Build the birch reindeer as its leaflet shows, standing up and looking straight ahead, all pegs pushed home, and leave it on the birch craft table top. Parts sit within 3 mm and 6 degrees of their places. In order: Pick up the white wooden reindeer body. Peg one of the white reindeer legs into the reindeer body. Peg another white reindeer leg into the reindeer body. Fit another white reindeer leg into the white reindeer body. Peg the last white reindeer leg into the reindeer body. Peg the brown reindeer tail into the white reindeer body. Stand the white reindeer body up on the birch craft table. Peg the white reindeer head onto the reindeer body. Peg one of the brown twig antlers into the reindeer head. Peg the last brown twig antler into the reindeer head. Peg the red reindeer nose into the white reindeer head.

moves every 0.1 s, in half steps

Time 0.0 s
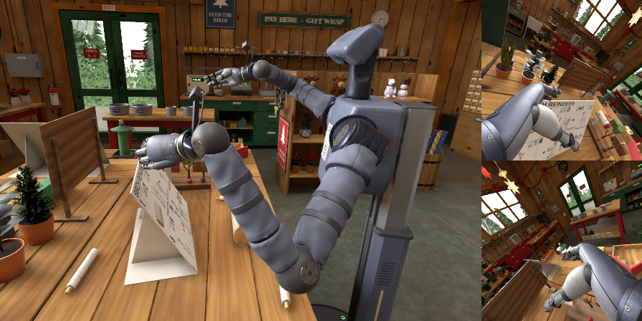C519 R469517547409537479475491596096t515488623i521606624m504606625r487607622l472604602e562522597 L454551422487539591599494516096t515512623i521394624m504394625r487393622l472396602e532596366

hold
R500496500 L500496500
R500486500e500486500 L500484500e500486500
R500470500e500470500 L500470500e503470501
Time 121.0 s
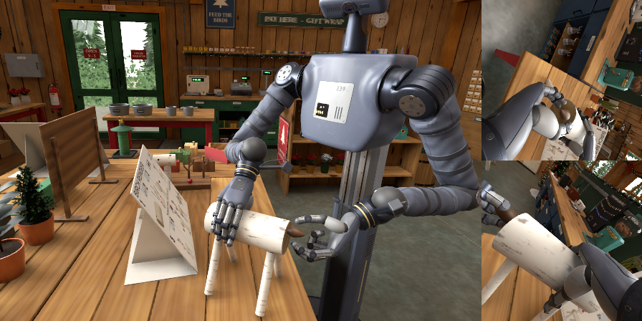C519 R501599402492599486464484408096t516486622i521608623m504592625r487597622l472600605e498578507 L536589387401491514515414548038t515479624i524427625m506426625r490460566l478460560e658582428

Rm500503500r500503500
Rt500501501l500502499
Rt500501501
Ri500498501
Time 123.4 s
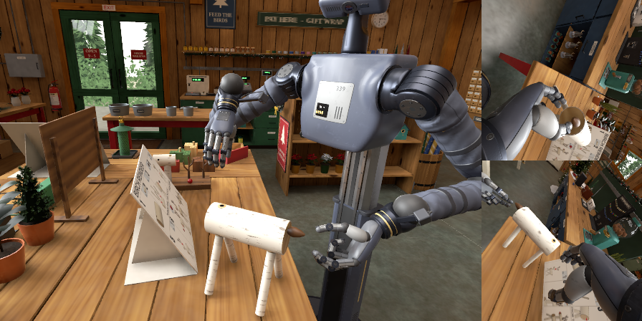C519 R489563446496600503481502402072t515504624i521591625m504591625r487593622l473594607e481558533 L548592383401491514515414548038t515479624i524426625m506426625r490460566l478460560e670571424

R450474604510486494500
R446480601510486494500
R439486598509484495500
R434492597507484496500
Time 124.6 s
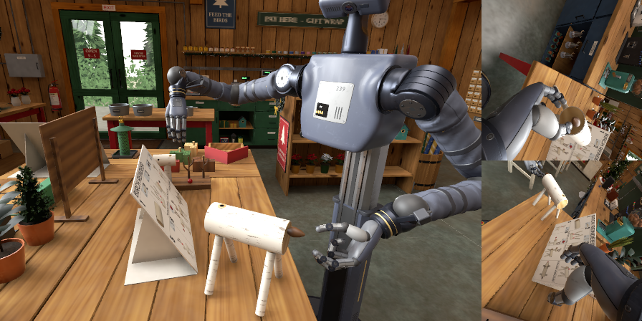C519 R446565511502599513512513401076t514501624i521592625m504592625r487593622l473594607e496534578 L548592383401491514515414548038t515479624i524426625m506426625r490460566l478460560e670571424

R443544596499494503500
R446548597498496501500
R446550597498496501500
R445552595499496503500
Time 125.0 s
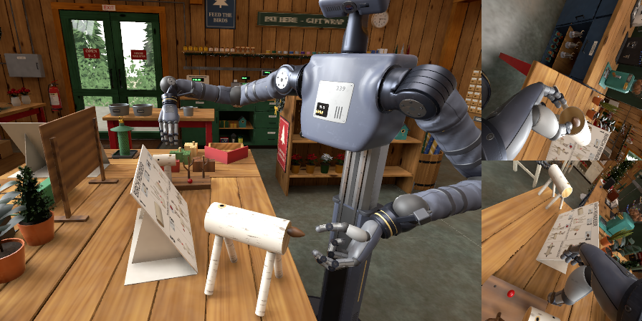C519 R435573530500599511515511402076t514501624i521592625m504592625r487593622l473594607e498536578 L548592383401491514515414548038t515479624i524426625m506426625r490460566l478460560e670571424

R445552595499496503500
R449554590498496501500
R462560566498498501500
R478562538501498502500
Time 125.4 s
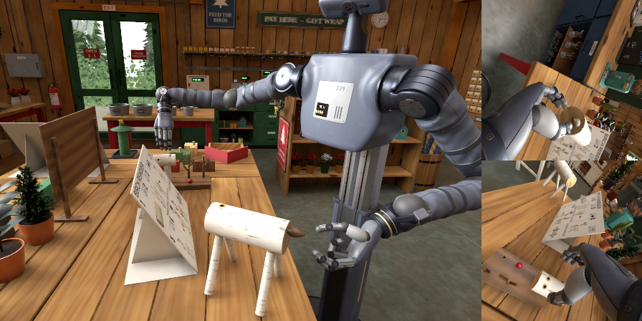C519 R423587551499600508517508402076t514501624i521592625m504592625r487593622l473594607e493539572 L547592384401491514514414548038t515479624i524426625m506426625r490460566l478460560e670571424

R490540515
R497514502
hold
hold
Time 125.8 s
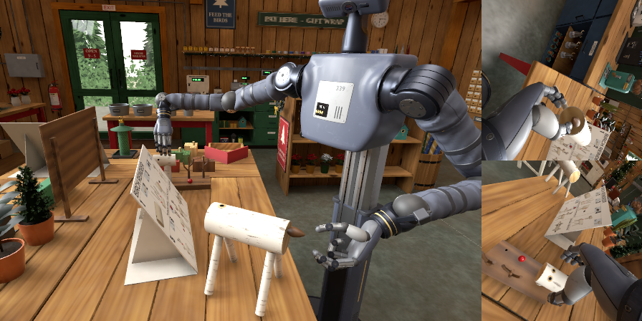C519 R421592553499600508518508402076t514501624i521592625m504592625r487593622l473594607e491541570 L547592383401491514514414548038t515479624i524426625m506426625r490460566l478460560e670571424

hold
hold
hold
R499500498
hold
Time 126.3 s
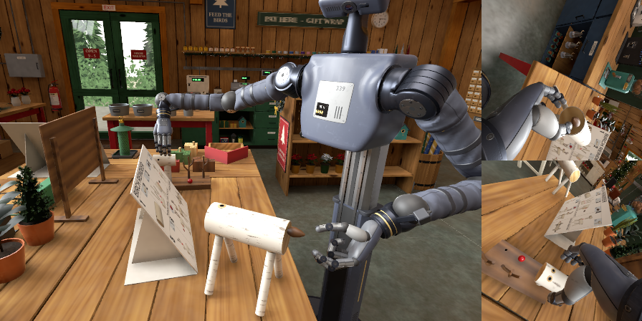C519 R421592553499600509518509402076t514501624i521592625m504592625r487593622l473594607e491541570 L548592383401491514515414548038t515479624i524426625m506426625r490460566l478460560e670571424

hold
hold
R499522503
R500542504
R499548503
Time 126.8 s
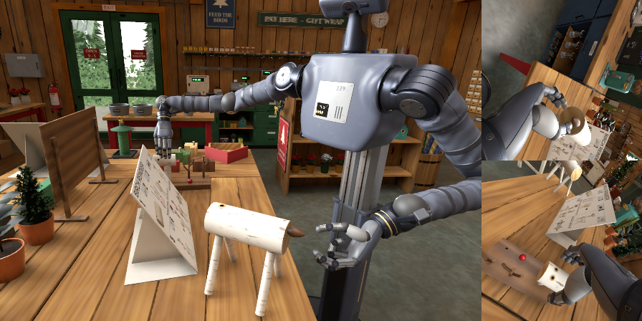C519 R421597554499600509518509402076t514501624i521592625m504592625r487593622l473594607e491542569 L548592383401491514515414548038t515479624i524426625m506426625r490460566l478460560e670571424

R499546503
R499546503
R499546503
R499546503
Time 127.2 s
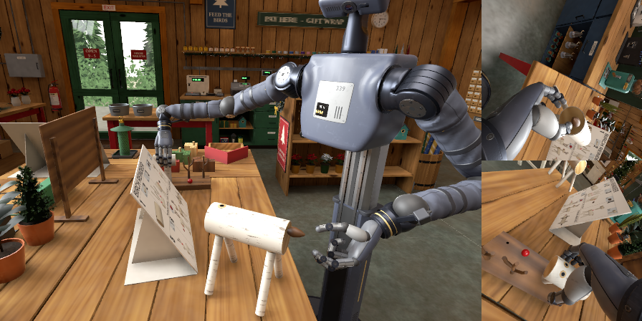C519 R421606554499600509518509402076t514501624i521592625m504592625r487593622l473594607e489546565 L548592383401491514514414548038t515479624i524426625m506426625r490460566l478460560e670571424

R500542504
R499526503
hold
hold
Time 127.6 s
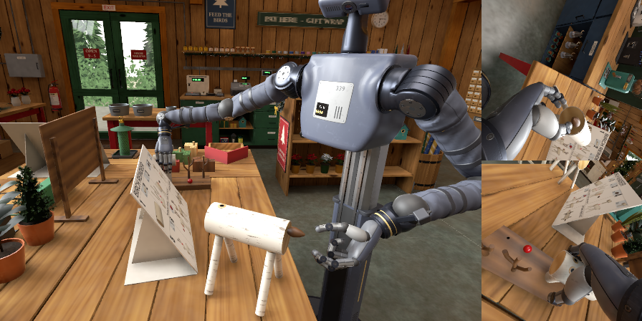C519 R421613555499600509518509402076t514501624i521592625m504592625r487593622l473594607e488548562 L547592383401491514514414548038t515479624i524426625m506426625r490460566l478460560e670571424

Rt501505500i500494500m500496500r500497500l500496501
Rt501506500m500495500r500496500l500496502
Rt500506500i500494500m500495500r500496500l500496501
Rt500505500i500494500m500495500r500496500l500493501
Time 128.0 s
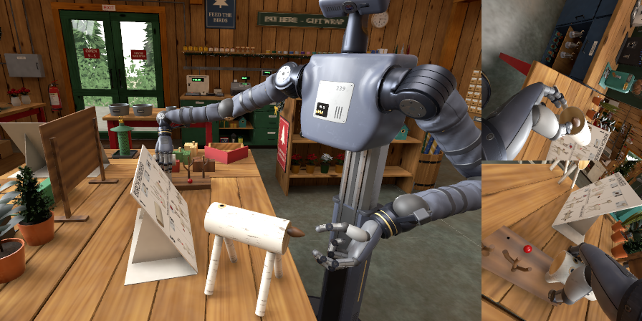C519 R421613555499600509518509402066t515506624i521587625m504588625r487589622l473590609e488548562 L548592383401491514515414548038t515479624i524426625m506426625r490460566l478460560e670571424

Rt500505500i500494500m500495500r500496500
Rt500505500i500494500m500495500r500496500l500495500
Rt500505500i500495500m500495500r500496500l500496500
Rt500504500i500495500m500495500r500495500l500496500
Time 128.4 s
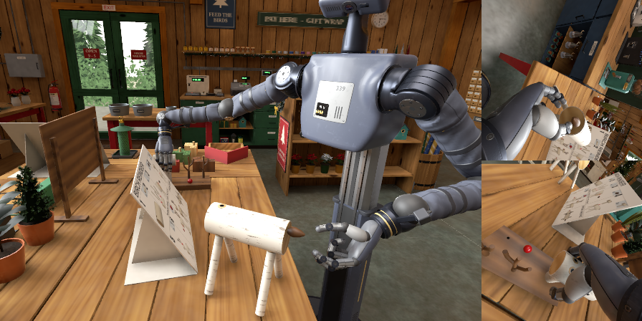C519 R421613555499600509518509402053t515512624i521579625m504582625r487585622l473582609e488548562 L548592383401491514515414548038t515479624i524426625m506426625r490460566l478460560e670571424

Rt500504500i500495500m500495500r500495500l500496500
Rt500504500i500496500m500495500r500495500l500496500
Rt500504500i500496500m500495500r500495500l500496500
Rt500504500i500496500m500495500r500495500l500496500
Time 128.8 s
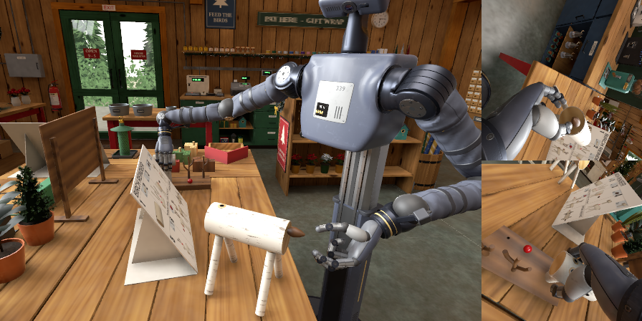C519 R421613555499600509518509402043t515517624i520574625m504575625r487578622l473577609e488548562 L548592383401491514515414548038t515479624i524426625m506426625r490460566l478460560e670571424

Rt500504500i501496500m500495500r500494500l500496500
Rt500504500i501496500m500495500r500494500l500496500
Rt500504500i500496500m500495500r500494500l500496500
Rt500499500i500496500m499500500r500494500l500496500
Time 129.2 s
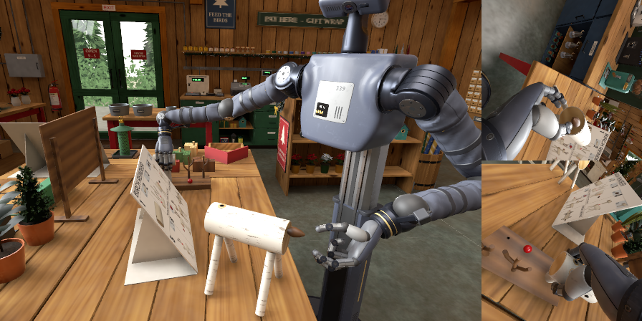C519 R421613555499600509518509402034t515521624i521569625m504570626r487571622l473572609e488548562 L548592383401491514515414548038t515479624i524426625m506426625r490460566l478460560e670571424

Ri500496500r500494500l500501500
Ri500496500m500500499r500494500
Ri500499500r500494500
Rt501517497i499494499m501495499r500498500l500499500
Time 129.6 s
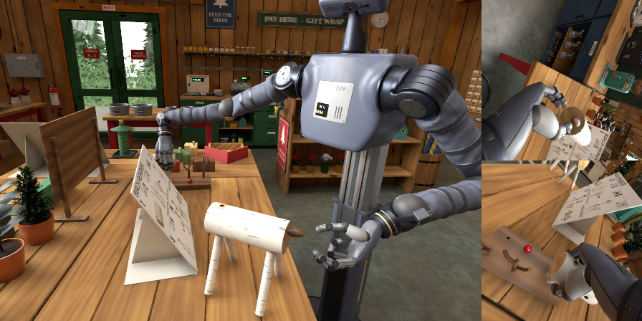C519 R421613555499600509518509402034t515519624i521565625m504571625r487564622l473573609e488548562 L548592383401491514515414548038t515479624i524426625m506426625r490460566l478460560e670571424

Rt503533490i499487495m500491497
Rt504542483i499479492m500487496l500498500
Rt504535486i499478492m500486495l500497500
Rt503530488i499478492m501485495
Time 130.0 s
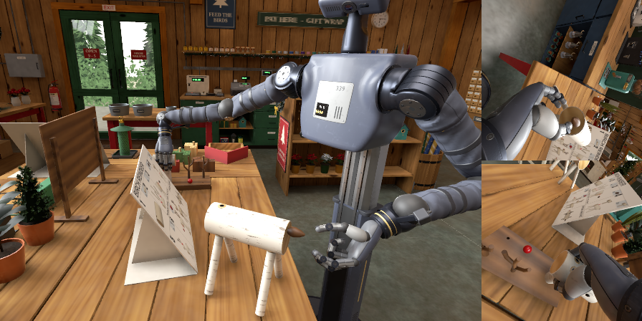C519 R421613555499600509518509402021t516531621i520565624m503570625r487563622l472573609e488548562 L547592383401491514514414548038t515479624i524426625m506426625r490460566l478460560e670571424

Rt502529489l501496500
hold
hold
hold
hold
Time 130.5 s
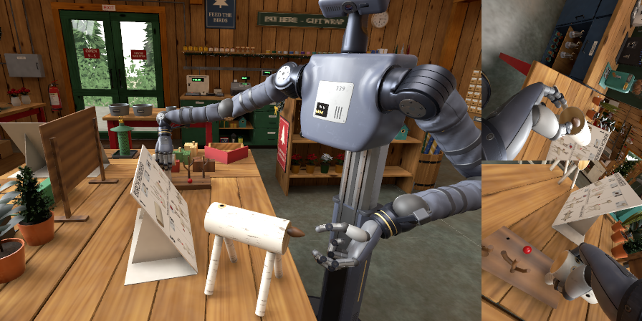C519 R421613555499600508518509402021t516530621i519564624m504569625r487563622l472571609e488548562 L547592383401491514514414548038t515479624i524426625m506426625r490460566l478460560e670571424

R501498502
R501496502
hold
Rt501529489m501486495l501497499
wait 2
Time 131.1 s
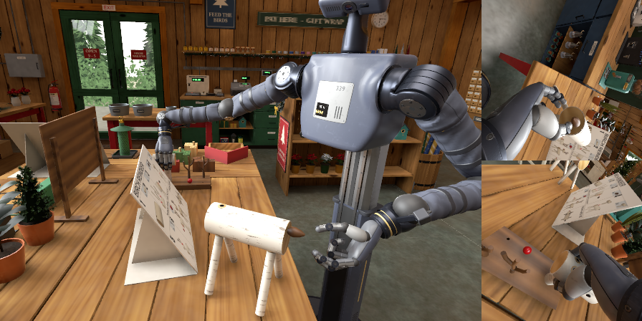C519 R421613555499600508518509402021t516530622i519563624m504568625r487563622l472570609e488548562 L547592383401491514514414548038t515479624i524426625m506426625r490460566l478460560e670571424

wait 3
Rt500529489l501497500
R500494500
R500488500
R501480502
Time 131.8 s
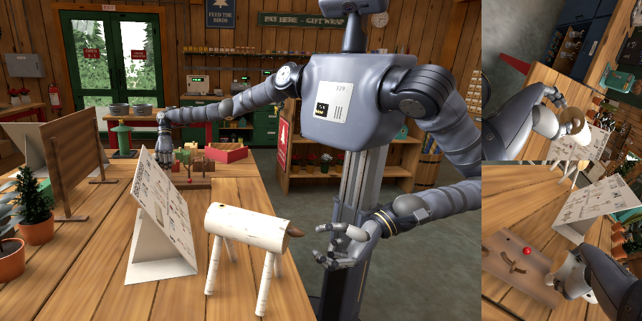C519 R421612555499600509518509402021t516530622i519563623m504568625r487563622l472570609e489548563 L547592383401491514514414548038t515479624i524426625m506426625r490460566l478460560e670571424

R501474502
R500470500
R501470497t499529489m500486494
R500480500
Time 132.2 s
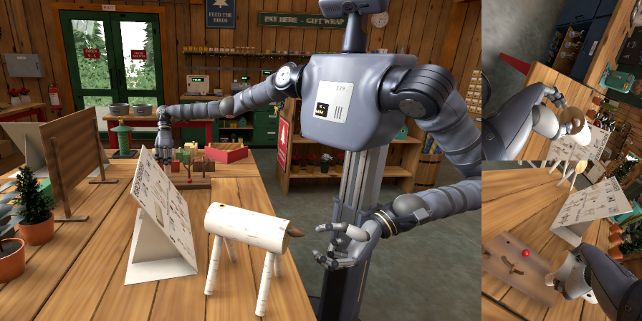C519 R421606555499600509518509402020t516530622i519563623m504568625r487563622l472570609e490546565 L547592384401491514515414548038t515479624i524426625m506426625r490460566l478460560e670571424

hold
hold
hold
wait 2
R502500496
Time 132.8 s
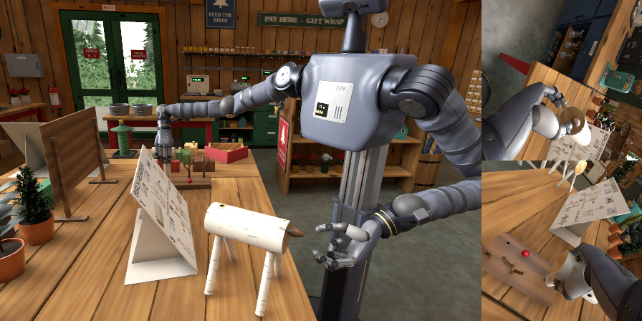C519 R421606555499600509518509402020t515530622i519562623m503567624r487563622l472570609e490545566 L547592384401491514514414548038t515479624i524426625m506426625r490460566l478460560e670571424

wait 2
Rt499529490r500499500l500497500
hold
R501494497
R507480484498502501500
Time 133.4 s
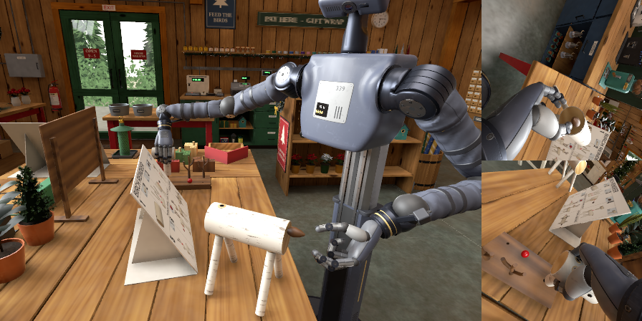C519 R421606554499600509518509402020t515529622i519562623m503567624r487562622l472570609e490546566 L547592384401491514514414548038t515479624i524426625m506426625r490460566l478460560e670571424

R516466468498504501500
R530462441498506501500e538492545
R541464416498510501500
R548466404498510501500
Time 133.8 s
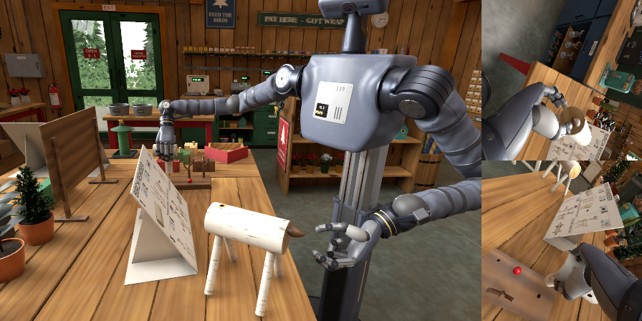C519 R427599542498600508513508401020t515529622i519562623m503567624r487562622l472570609e497544575 L547592384401491514515414548038t515479624i524426625m506426625r490460566l478460560e670572424

R547466403497510499500
R544466405497510499500t499529490i502482494l500496500
R544466405497512499500
R544468405496512500500
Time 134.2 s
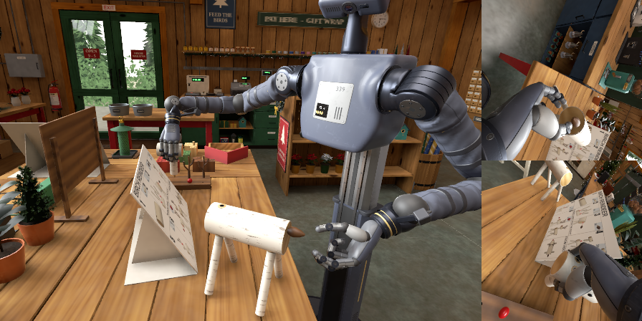C519 R437591521499600508505508400020t515529622i521561623m503567624r487562622l472570609e502544578 L547592383401491514514414548038t515479624i524426625m506426625r490460566l478460560e670571424

R544468405496510500500t499530489i499485495
R545466406498510501500
R544466405498510501500
R544466405496510500500
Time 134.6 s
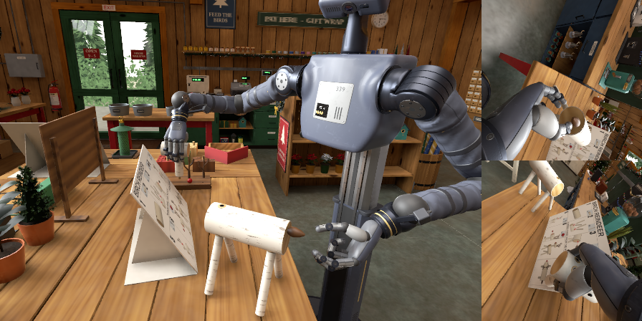C519 R448584500499600507497507400020t515529622i521561623m503567624r487562622l472570609e500545576 L548592383401491514514414548038t515479624i524426625m506426625r490460566l478460560e670571424

R544466405496510500500
R545466406497510499500
R545466406498510501500
R545468404498510501500
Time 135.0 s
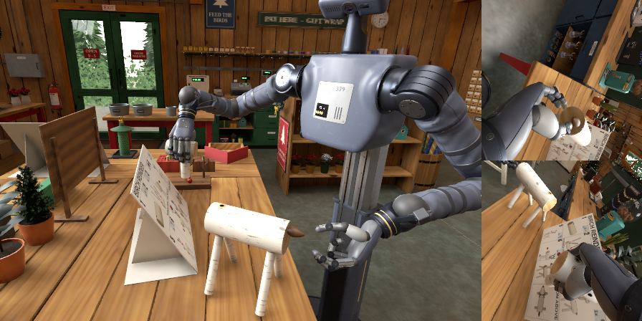C519 R458577479500600505490505401020t514529622i521561623m503567624r487562622l472570609e494549568 L547592384401491514514414548038t515479624i524426625m506426625r490460566l478460560e670572424

R545468404497510499500
R545466406497512499500
R545466406497510502500
R546466405497510502500
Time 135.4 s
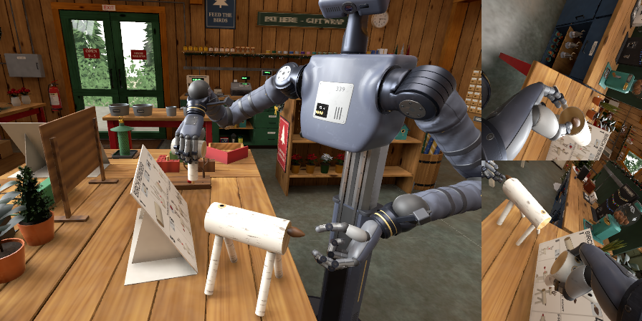C519 R468570458500600504482504402020t514529622i521561623m503567624r487562622l472570609e486556550 L547592383401491514514414548038t515479624i524426625m506426625r490460566l478460560e670572424

R546466405497510499500
R545466406497510499500
R545468406498510501500
R545468406498510501500
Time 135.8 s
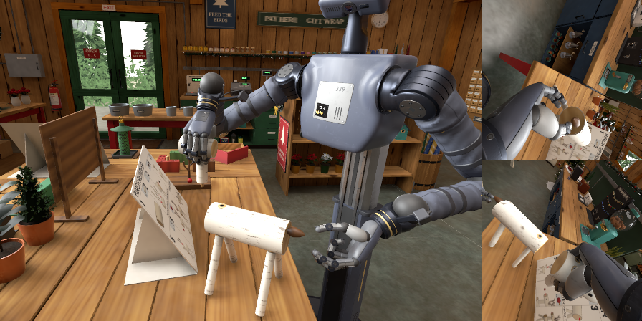C519 R478563438500600502474502403020t514529622i521561623m503567624r487562622l472570609e480559526 L547592383401491514514414548038t515479624i524426625m506426625r490460566l478460560e670572424

R545466406497510499500
R546466405497510499500
R546468408498510501500
R541474416498508501500
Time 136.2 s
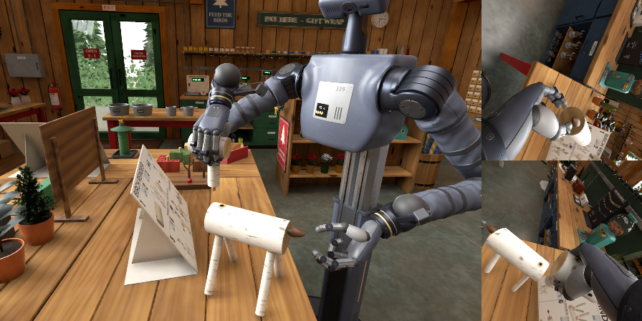C519 R487557419501600501467501405020t514529622i521561623m503567624r487562622l472570609e479556501 L547592383401491514514414548038t515479624i524426625m506426625r490460566l478460560e670572424

R535486429498506501500
R521510457498504501500
R508528486498502501500t499529490i499486496m502487494l499495500
R500522500
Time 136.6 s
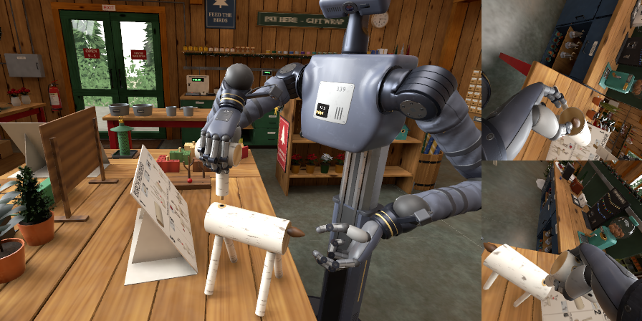C519 R494558406500600501463501407020t515529622i521561623m503567624r487562622l472570609e482556491 L548592383401491514515414548038t515479624i524426625m506426625r490460566l478460560e670571424

R499506503
hold
hold
R500502500500502500500
